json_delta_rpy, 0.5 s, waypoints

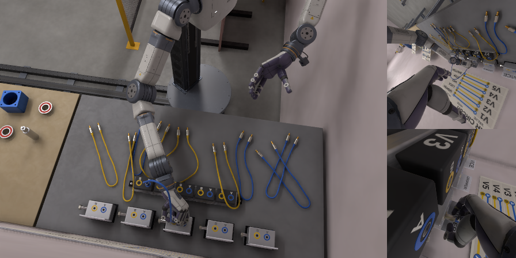R 558 -777 66, 36 -83 -43, 92 39 0, 11, tips 17 29 107, 17 65 108, 6 43 71, -10 40 65, -21 39 59. L 539 -249 331, 55 -84 2, 71 48 52, 96, tips 15 12 123, 21 -106 124, 4 -106 125, -13 -107 122, -28 -104 102. Base. Camera 680 -779 1184, -27 28 -92, 74 67 -1

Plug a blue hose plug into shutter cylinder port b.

{"right": {"position": {"x": -12.8, "y": 19.8, "z": 10.5}, "rotation": {"roll": 0.3, "pitch": 0.3, "yaw": 0.0}, "grip": 0.47, "thumb": {"thumb_x": -2.3, "thumb_y": -24.4, "thumb_z": 14.8}, "index": {"index_x": -2.7, "index_y": 28.6, "index_z": 16.5}, "middle": {"middle_x": -0.4, "middle_y": 1.0, "middle_z": 5.9}, "ring": {"ring_x": 0.0, "ring_y": -0.1, "ring_z": 1.7}, "little": {"little_x": 0.5, "little_y": 0.3, "little_z": -0.1}}, "left": {"position": {"x": 0.6, "y": -1.0, "z": -0.8}, "rotation": {"roll": 0.1, "pitch": 0.0, "yaw": 0.0}, "thumb": {"thumb_x": 0.0, "thumb_y": -0.1, "thumb_z": 0.0}, "middle": {"middle_x": 0.0, "middle_y": 0.1, "middle_z": 0.0}}}
